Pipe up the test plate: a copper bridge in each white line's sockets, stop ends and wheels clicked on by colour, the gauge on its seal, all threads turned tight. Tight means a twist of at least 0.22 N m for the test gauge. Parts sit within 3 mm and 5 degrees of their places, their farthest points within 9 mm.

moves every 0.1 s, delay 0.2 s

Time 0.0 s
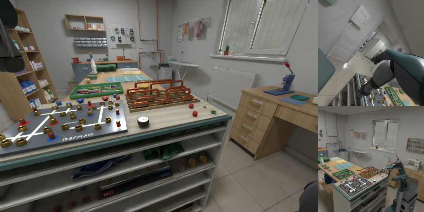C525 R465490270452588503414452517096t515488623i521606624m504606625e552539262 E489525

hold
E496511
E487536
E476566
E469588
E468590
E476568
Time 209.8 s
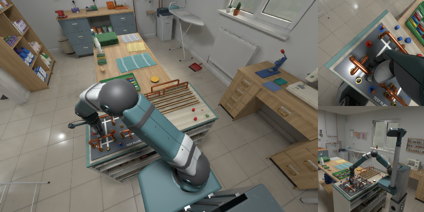C551 R412669329523579444472561574011t515533624i523559625m506559625e473556305 E479551

R499500501
R499501500
R499501499t501509497
R500501498
R501501498i499497499
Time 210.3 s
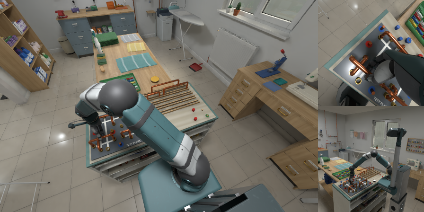C551 R411669329523579444472561574011t515533625i524559625m506559625e473556305 E479551

R501501500t502509498
R501500502m500497499
R500500503
R499500502
R499500500
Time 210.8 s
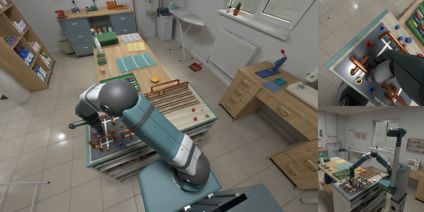C551 R412670329523579444472561574011t515534624i524560626m506560625e473556305 E479551

R499501498
hold
R501502500
hold
hold
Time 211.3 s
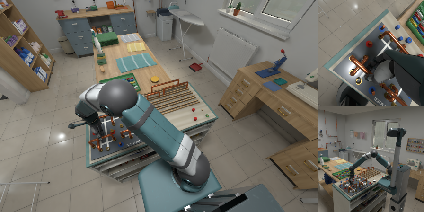C551 R411670329523579444471561574011t515534624i524560626m507560625e473557305 E479551

hold
R501501499
R501502498
R501503499
R501503500t501508498i499495498
R500503501m499496499
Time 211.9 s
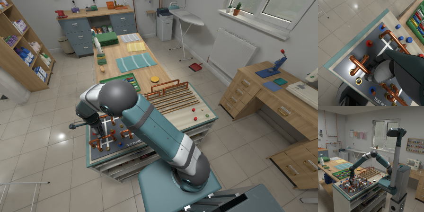C551 R412671328523579444472561574011t515534624i524560626m507560625e473557305 E479551

R499504501
hold
R500503499
hold
R501502499i500496499m500497498
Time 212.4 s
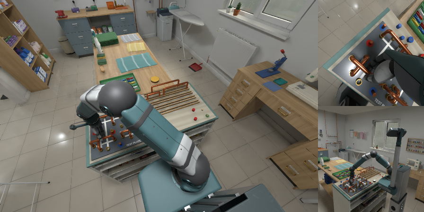C551 R412672329523579444472561574010t515534625i524559625m506559626e472558306 E479551

hold
R501501501t501508497
R500501501m501497499
Ri499497499m501498499
Rt501509497
Rt501509498m500498500
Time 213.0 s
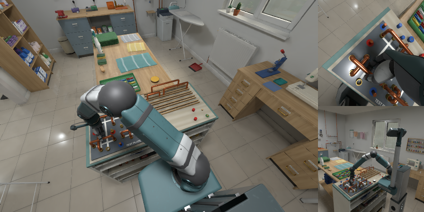C551 R412673329523579444472561574010t515534624i524558625m507559625e472558306 E479551

Ri500498500
hold
Rt500502498i500505499m500505499
Rt500496498i500510499m500510499
R500500500500499500500t500494499i500511499m499511499
Rt500493500i500506501m499506501
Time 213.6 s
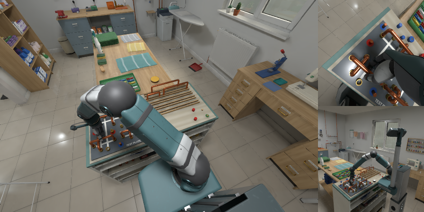C551 R412673328523579444472561574010t516535624i524560625m507560625e472558306 E479551

R500500500500500500500t500495501i500501501m500500501
R500499501t500496502
R499498502
R499495504i500499500
R499492506500501500500
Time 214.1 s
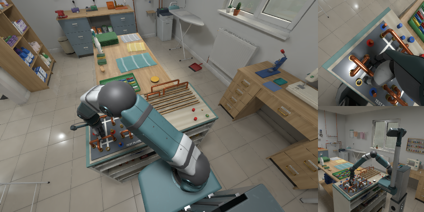C551 R412673329523579444471561574027t515527624i524569625m507568625e472558306 E479551

R500485510500504500500
R504480515500508500500t500499500i500501500m500501500
R515485523500518500500
R527494531500528500500
R534499535500534500500
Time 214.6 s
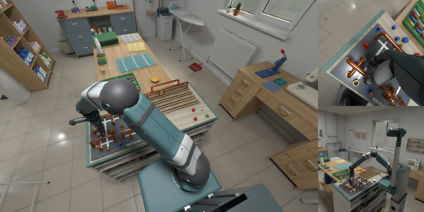C551 R412667333519579442476561576028t515526625i524568625m507568625e475556307 E479551

R535500536500536500500
R535501535500536500500
R535501535500537500500
R535501535500537500500
R535501535500536500500
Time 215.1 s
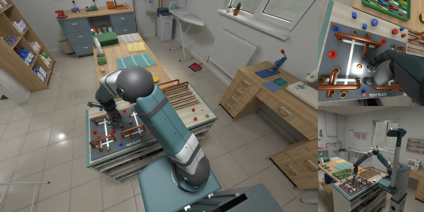C551 R425666349487580441518560578029t515525625i524569625m507569625e485551313 E479551

R535501535500536500500
R535501535500537500500
R535501534500537500500
R534501534500536500500
R534501535500536500500
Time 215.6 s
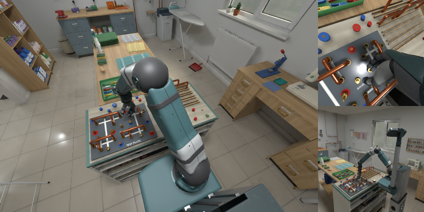C551 R445666370450580466566560544029t515525625i524569625m507569625e495549319 E479551

R534501535500537500500
R534501535500537500500
R534501536500537500500
R534501537500537500500
R533501537500537500500
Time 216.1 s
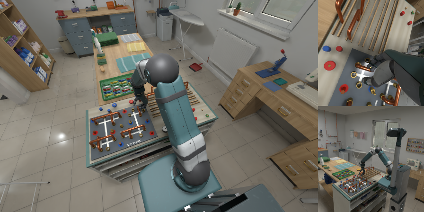C551 R463667390440580505580560493029t515525625i524569625m507569625e502550326 E479551

R533500538501537500500
R533501538501536500500
R531501536500534500500
R528502533500530500500
R521504525501523500500
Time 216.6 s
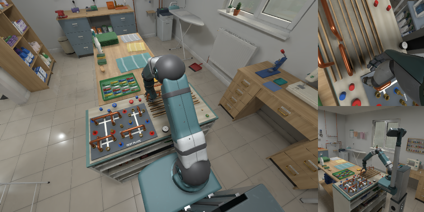C551 R482667412457580542557560444029t515525625i524569625m507569625e509556335 E479551

R514507517501516500500
R507507509500509500500
R503505504500504500500
hold
hold
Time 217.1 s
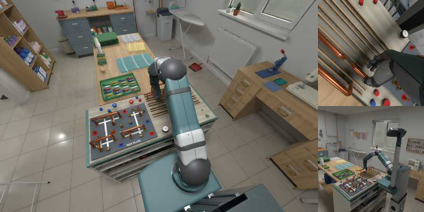C551 R493670424476580555533560427029t515525625i524569625m507569625e512563342 E479551

hold
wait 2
R499503502
R499506504
R498508505
R497509506
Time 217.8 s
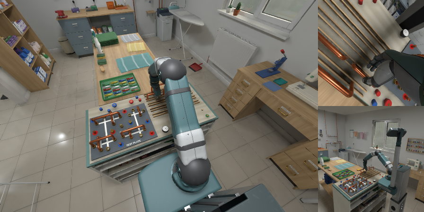C551 R493671425476580555532560427029t515525625i524569625m507569625e512564343 E479551

R497509506
R498508506t500506500i500495500m500495500
R498507504
R499504503t500506500i500495500m500495500
Rt500505500i500495500m500495500
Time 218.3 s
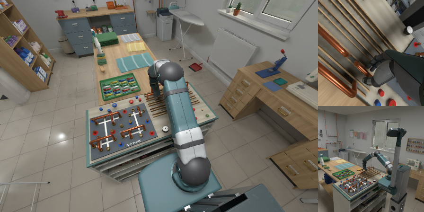C551 R492675428476580555532560427027t515526625i524568625m507568625e511569346 E479551

Rt500505498i499497499m500498499
Rt501517495i499492498m499492497
Rt502519493i498491497m499491496
Rt502523491i498487496m499488495
Rt502521491
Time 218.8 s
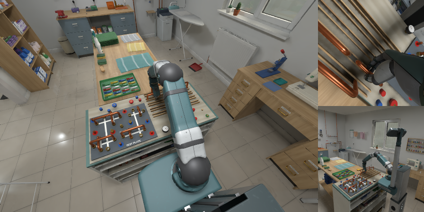C551 R492676428476580555532560427011t515535624i524561625m507561625e510570346 E479551

R500499500t502519493i499489496m499490496
R500495500t502517494i499491497m499491497
R500489500t502515495i499492497m500492497
R500484499500498500500t501513496i499494498m500493497
R500481500500495500500t501511496i499495498m500495497
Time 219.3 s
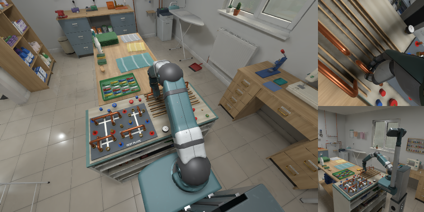C551 R492676428476580555532560427009t515536624i524560625m506560625e511570346 E479551

R501481500500490500500t501509497i499496499m500496498
R501484500500484500500t501507498
R499487497500479500500t501508497i499495498m500495498
R496490493500475500500t501509497i499494498
R493492490500473500500
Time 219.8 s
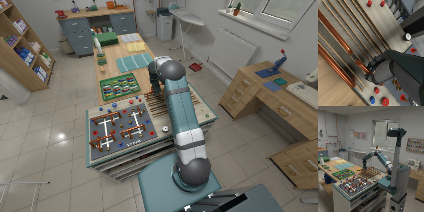C551 R492667428468580551542560432010t515536624i524561625m507561625e512565343 E479551

R490495489500472500500t501512496i499494498m499493497
R489497488500472500500t501513496i499493498
R489498487501471500500
R489499486501471500500
R488499486500472500500
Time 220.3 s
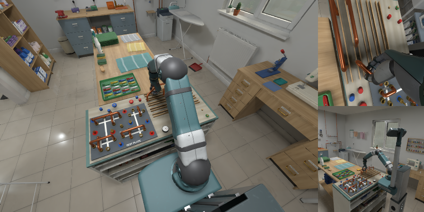C551 R487663422448580530569560460010t515536624i524560625m506560625e512561340 E479551

R487499487500472500500
R487500486500471500500t501511497i499494498
R487500486500471500500
R487499486500472500500t501510497m500494498
R486500487500472500500i499495498m500495498
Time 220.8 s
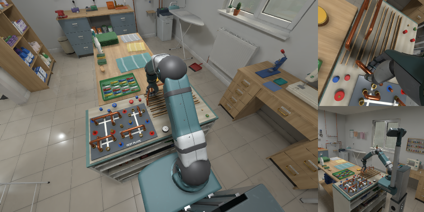C551 R480663415440580503580560497009t515536624i524560625m506560625e510558337 E479551

R485500487500472500500t501509497
R486500486500471500500t501508498i499496499
R486499486500471500500
R486500486500472500500
R486500487500472500500m500496499
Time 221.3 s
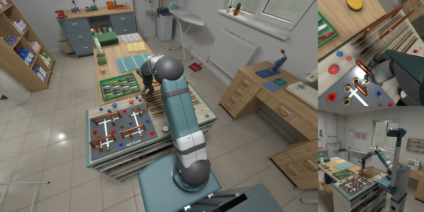C551 R472663405448580469568560542010t515535624i523560625m507560625e507557335 E479551

R485500486500472500500t501507498i500496499
R485500486500472500500t501505498i500497499
R485500486500471500500t501504498m499497498
R485500486500471500500t500503499i500498500m499498499
R486500486501472500500t500505498i499498499m500497498
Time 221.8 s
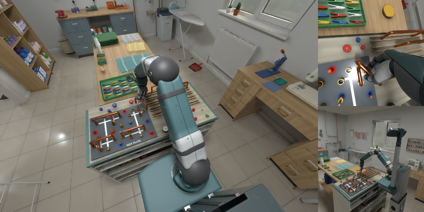C551 R465663397471580448538560571011t515535624i524560625m507560625e503557334 E479551

R486500486501472500500t501509497i499495498m500495498
R486501486500472500500t501511497m500494498
R487502487500473500500t502515496i499493498m499493497
R489502489500476500500t502517494i499492497m499492496
R492502491500480500500t501515495
